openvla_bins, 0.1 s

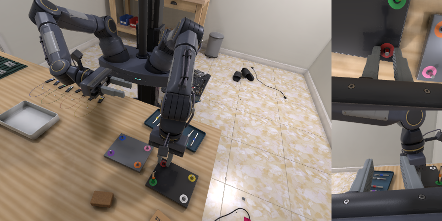R -133 -69 555, 95 28 -15, -30 66 -69, 40. L -5 169 580, -14 79 59, -93 -31 19, 19. Camera 548, 10 -72 -69

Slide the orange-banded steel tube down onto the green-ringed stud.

128 128 128 128 128 128 94 128 128 128 128 128 128 59
